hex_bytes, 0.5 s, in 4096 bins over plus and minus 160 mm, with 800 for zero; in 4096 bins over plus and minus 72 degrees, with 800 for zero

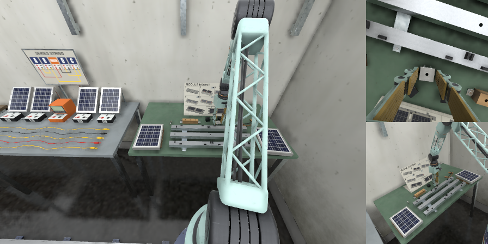R 304 742 894, 0 100 0, -99 0 -13, 54. Base. Camera 1605, 0 64 76, 100 0 0

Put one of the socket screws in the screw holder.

957BAF5DD8007EB86F9C5800800800
